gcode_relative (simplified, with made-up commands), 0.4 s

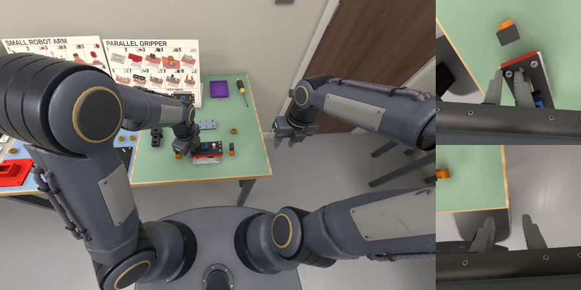R 337 -249 172, 0 0 -100, 0 -100 0, 40. L 384 78 77, 0 0 -100, 89 -46 0, 16. Base. Head -4 58. Camera 41 -6 670, 53 -4 -85, -7 -100 0

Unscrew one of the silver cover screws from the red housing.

T2 G91 G1 X-1.7 Y1.2 Z0.6 A0.0 B0.1 C-24.2 S16.1
